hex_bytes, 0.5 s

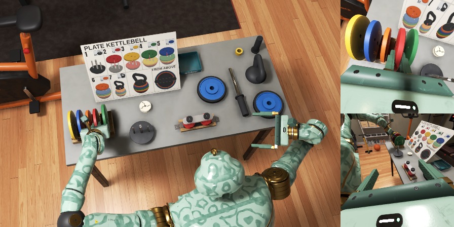R 322 1193 455, -95 29 15, 8 -24 97, 110. L -323 1340 533, -14 72 67, 98 0 21, 14. Base. Camera 1462, 0 92 40, 100 0 0

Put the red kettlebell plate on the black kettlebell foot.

8008008008008008000007CC6FE30B5B46FE5F6FF6800800800
